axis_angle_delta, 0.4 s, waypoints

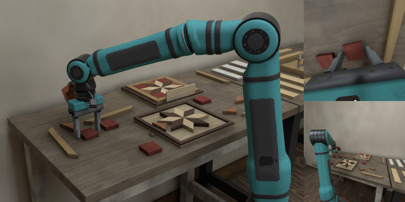R 539 396 22, 0 0 -100, -12 99 0, 68. Base. Camera -562 841 615, 78 -50 -38, -54 -84 0

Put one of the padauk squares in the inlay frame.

position: 0.0 0.0 -0.1; gripper: 2.8
base: 0.0 0.0 0.0
